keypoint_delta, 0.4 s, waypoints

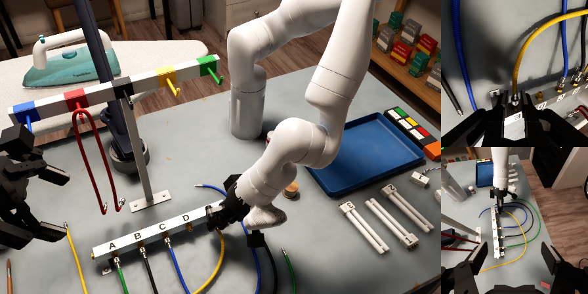R -226 436 302, 64 75 15, 22 1 -98, 85. L -6 723 452, -45 89 8, -84 -39 -38, 21. Camera 779, 0 73 68, 100 1 0

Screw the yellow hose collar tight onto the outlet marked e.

R500500500499500504501500496 L443489475596537543602499545
